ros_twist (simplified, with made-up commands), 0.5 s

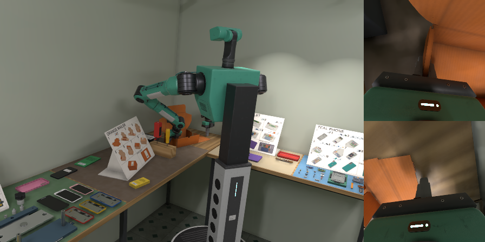R 660 -252 21, 0 0 -100, 31 -95 0, 0. L 549 133 24, 47 15 -87, 31 -95 0, 9. Base. Camera -1492 966 801, 88 -40 -26, -39 -92 7

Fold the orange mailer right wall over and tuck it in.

right_twist: {linear: {x: -0.008, y: 0.026, z: -0.011}, angular: {x: 0.06, y: 0.02, z: 0.00}}
right_gripper: {position: 0.000}
left_twist: {linear: {x: 0.000, y: 0.000, z: 0.000}, angular: {x: 0.00, y: 0.00, z: 0.00}}
left_gripper: {position: 0.000}
cmd_vel: {linear: {x: 0.000, y: 0.000}, angular: {z: 0.000}}
